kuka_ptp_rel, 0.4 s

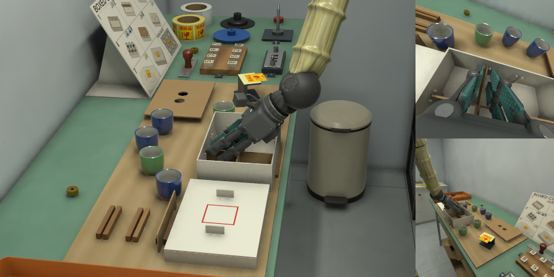R joints 146 -1 44 127 55 40 131, 638 132 862, 70 18 -69, 26 -97 0, 18. Torso joints 443. Base. Camera 75 1362 1614, 39 -79 -47, -91 -42 -3

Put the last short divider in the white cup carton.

PTP_REL {A1 1.83, A2 0.31, A3 0.27, A4 -0.11, A5 2.27, A6 -1.23, A7 -1.73}
GRIP(18.0)
